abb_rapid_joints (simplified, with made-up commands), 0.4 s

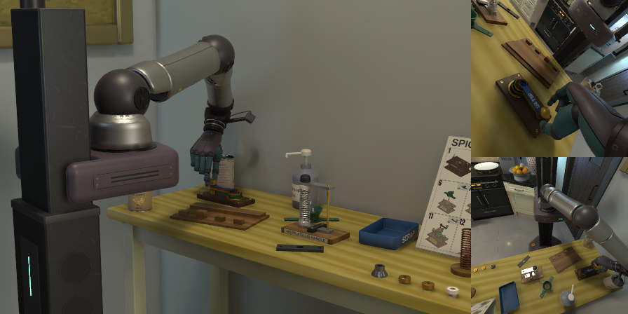R joints -19 78 39 48 149 -99 17, 496 287 828, 0 0 -100, -85 -52 0, 22, tips 15 21 124, 15 72 126, 6 44 74, -10 40 66, -22 40 59. Torso joints 702. Base. Camera -663 -1308 1281, 60 77 -19, 79 -62 0
MoveAbsJ [-19.3,78.2,38.6,48.3,148.9,-99.4,17.1], v10, fine, tool0;
g_MoveTo 21.9;
Set_thumb [14.8,21.1,123.8];
Set_index [15.0,72.4,126.4];
Set_middle [6.3,43.7,74.4];
Set_ring [-9.7,40.1,66.0];
Set_little [-21.7,39.5,58.9];
Set_torso [701.7];
Set_base [0.0,0.0,0.0];

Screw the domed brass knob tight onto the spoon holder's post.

MoveAbsJ [-19.8,77.8,38.2,49.0,146.9,-99.6,14.2], v10, fine, tool0;
g_MoveTo 23.8;
Set_thumb [14.9,20.6,123.9];
Set_index [15.1,75.3,126.5];
Set_middle [6.4,43.9,74.8];
Set_ring [-9.7,40.4,65.9];
Set_little [-20.9,39.5,59.9];
Set_base [-0.2,0.0,0.0];
